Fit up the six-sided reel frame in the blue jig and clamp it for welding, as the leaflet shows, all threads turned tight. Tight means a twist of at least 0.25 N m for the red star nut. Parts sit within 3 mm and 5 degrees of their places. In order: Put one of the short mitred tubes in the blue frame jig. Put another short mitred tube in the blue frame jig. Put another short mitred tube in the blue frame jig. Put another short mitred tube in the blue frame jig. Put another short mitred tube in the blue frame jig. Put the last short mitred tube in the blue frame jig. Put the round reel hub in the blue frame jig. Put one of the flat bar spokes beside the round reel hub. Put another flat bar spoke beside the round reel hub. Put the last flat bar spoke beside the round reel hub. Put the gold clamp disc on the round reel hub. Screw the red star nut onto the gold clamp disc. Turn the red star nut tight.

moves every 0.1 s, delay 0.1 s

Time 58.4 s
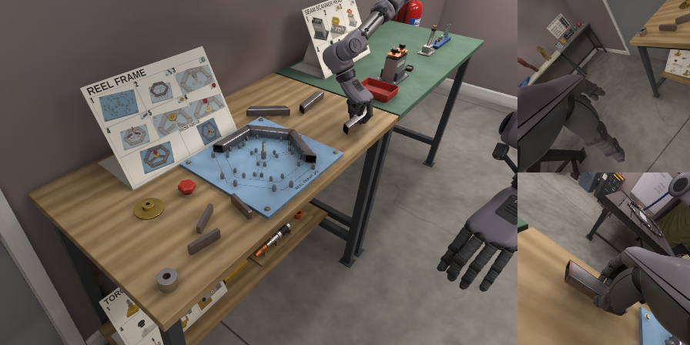C538 R581660529500600500576500435024t514527624i522566625m505566625r488541558l473538553e613567582 L590629354500600500585500553096t515512623i526395624m505394625r484394622l460398603e674596414

R470488466500500500500
R467495462
R466498462
R466499462
R467499463
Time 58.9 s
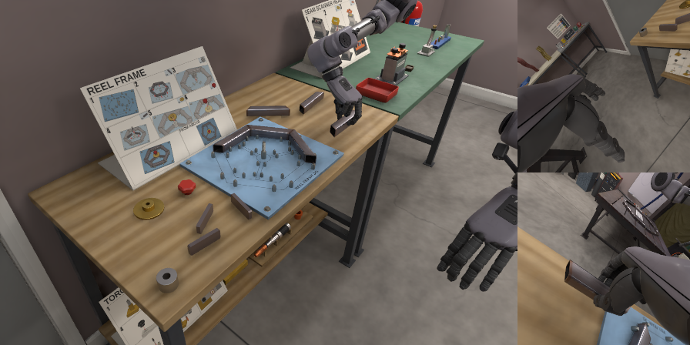C538 R565653511500600500576500435024t515527624i522566625m505566625r488542556l472539551e607582567 L590629354500600500585500553096t515512623i526395624m505394625r484394622l460398603e674597414

R467499463
R466499462
R466499462500499500500
R467499463
R466499462
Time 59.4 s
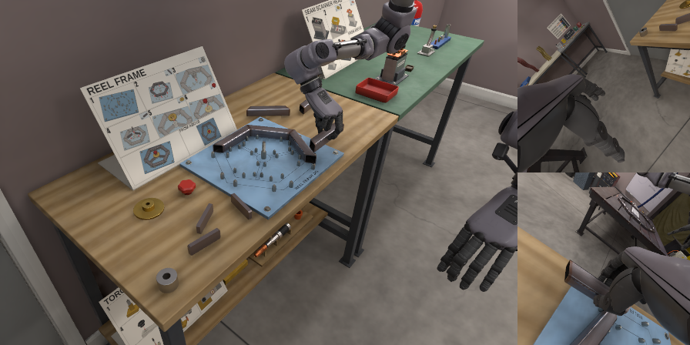C538 R547653490500600500576500435024t515527624i522566625m505566625r488542556l472539551e596596539 L590629354500600500585500553096t515512623i526395624m505394625r484394622l460398603e674597414

R467499463
R469500465
R472501468
R477503474500500501500
R482505480
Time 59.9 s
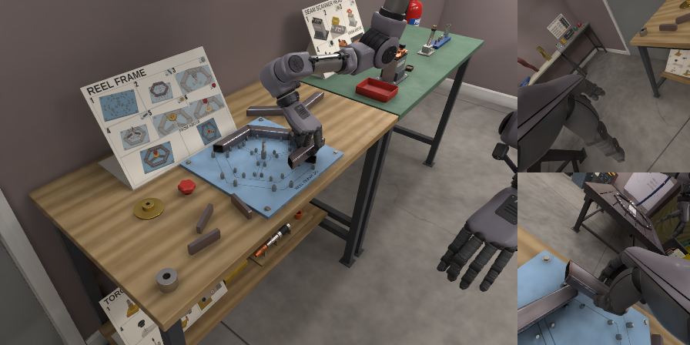C538 R530653470501600500576499436024t515527624i522566625m505566625r488542556l472539551e581597514 L590629354500600500585500553096t515512623i526395624m505394625r484394622l460398603e674597414

R490504490
R497502497
hold
hold
hold
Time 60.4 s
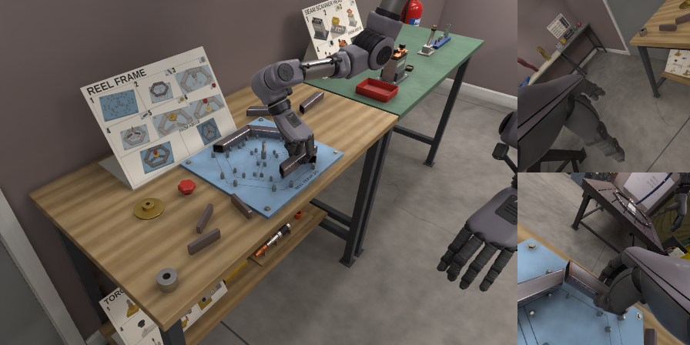C538 R525655464500600500577500436024t515527624i522566625m505566625r488542556l472539551e576595508 L590629354500600500585500553096t515512623i526395624m505394625r484394622l460398603e674596414

R501501498500499500500
R502503497
R501506498
R500509500
R499511501
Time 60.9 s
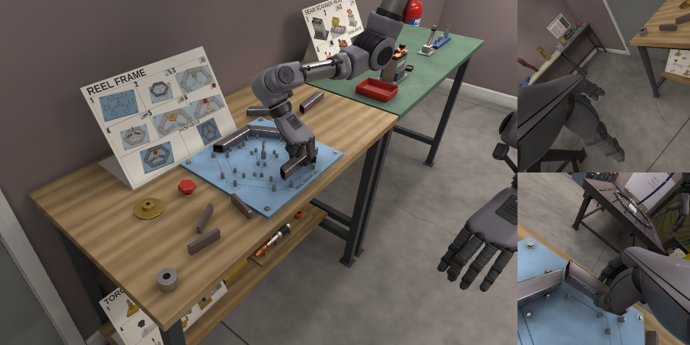C538 R526657463500600500577500436024t514527624i522566625m505566625r488542556l472539551e576595507 L590629354500600500585500553096t515512623i526395624m505394625r484394622l460398603e674596414

R499511502
R499509502
R499508500
R499506499
R499505500t504527490i499485495m500486494r500501500l500501499
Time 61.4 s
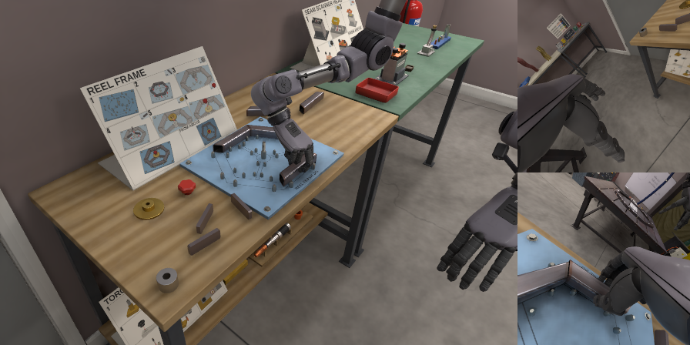C538 R525663464500600500577500436024t515527624i522566625m505566625r488542556l472539551e575595507 L590629354500600500585500553096t515512623i526395624m505394625r484394622l460398603e674596414

R500504501t501510498i500495499m500495499l500501500
Rt500499500i500501500m500501500r500499500l500499500
R500501500r500499500l500499501
Ri500501500m500501500
Rt500500499i500501500
